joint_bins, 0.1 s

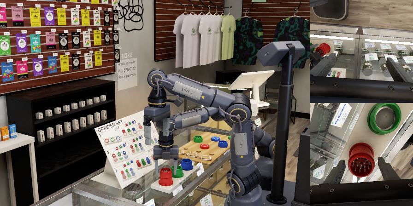R joints -49 67 16 47 -25 86 -61, 407 252 75, 0 0 -100, -83 -56 0, 71. L joints -23 0 -46 60 -20 111 -32, 309 472 323, 0 0 -100, 0 100 0, 110. Torso joints 536. Base. Camera -368 1510 748, 54 -81 -23, -83 -55 0

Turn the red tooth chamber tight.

131 128 135 129 122 128 88 165 128 128 128 128 128 128 128 255 128 128 128 128
